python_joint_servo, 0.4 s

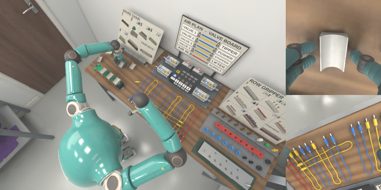R joints 126 39 -55 103 112 -109 8, 372 11 1088, 0 0 -100, 0 100 0, 126, tips 0 -75 146, 12 74 147, -12 74 147. L joints -43 119 48 82 -65 72 -56, 448 536 884, -1 -1 -100, 53 -85 1, 50, tips 0 33 145, 12 -34 146, -12 -34 146. Torso joints 405. Base. Camera 305 -184 1905, 14 34 -93, 86 -51 -6
right.servo_j([2.205, 0.683, -0.965, 1.794, 1.959, -1.894, 0.145])
right.gripper.move(0.126)
right.move_thumb(0.000, -0.075, 0.146)
right.move_index(0.012, 0.074, 0.147)
right.move_middle(-0.012, 0.074, 0.147)
left.servo_j([-0.742, 2.069, 0.834, 1.437, -1.139, 1.255, -0.969])
left.gripper.move(0.050)
left.move_thumb(0.000, 0.033, 0.145)
left.move_index(0.012, -0.034, 0.146)
left.move_middle(-0.012, -0.034, 0.146)
torso.move(0.405)
base.move(0.000, 0.000, 0.000)

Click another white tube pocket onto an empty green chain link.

left.servo_j([-0.746, 2.073, 0.833, 1.431, -1.134, 1.250, -0.974])
left.gripper.move(0.041)
left.move_thumb(0.000, 0.030, 0.145)
left.move_index(0.012, -0.029, 0.146)
left.move_middle(-0.012, -0.030, 0.147)
